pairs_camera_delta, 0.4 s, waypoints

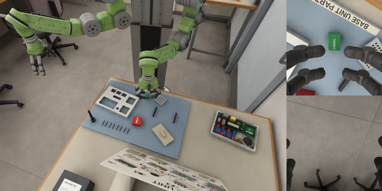R -538 -177 928, 1 60 80, -8 80 -60, 126, tips 18 -74 147, 18 74 147, -18 74 147, -18 -74 147. L 25 2 913, 1 60 80, 99 -9 5, 24, tips 18 20 130, 18 -20 131, -18 -20 130, -18 20 131. Base. Camera 1579, 0 -60 -80

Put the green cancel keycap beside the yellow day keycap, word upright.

R: position x=+0 y=+0 z=+0 rotation rx=+0.0 ry=+0.0 rz=+0.0 middle middle_x=+0 middle_y=+0 middle_z=+0 | L: position x=+0 y=+12 z=+18 rotation rx=-0.1 ry=-0.5 rz=-0.1 grip=-5 thumb thumb_x=+0 thumb_y=-1 thumb_z=+0 index index_x=+0 index_y=+2 index_z=+0 middle middle_x=+0 middle_y=+2 middle_z=+0 ring ring_x=+0 ring_y=-2 ring_z=+0 | base forward=+0 left=+0 turn_left=+0.0
